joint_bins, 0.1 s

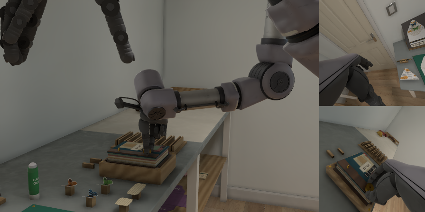R joints -4 -1 89 -36 -96 107, 341 -374 95, 2 0 -100, -30 -95 -1, 16, tips 13 28 124, 22 60 126, 5 58 125, -12 42 56, -28 39 51. L joints 26 16 116 -164 104 -173, 526 210 393, 0 0 -100, -100 -1 0, 96, tips 15 12 123, 26 -105 124, 5 -106 125, -16 -106 122, -40 -102 103. Torso joints 714. Base. Camera 515 620 407, -20 -96 -18, -98 20 1

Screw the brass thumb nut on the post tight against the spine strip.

134 130 123 137 115 146 3 128 128 128 128 128 128 128 128 128 128 128 128 128 128 128 128 128 128 128 128 128 255 128 128 128 128 128 128 128 128 128 128 128 128 128 128 128 128 128 128 128
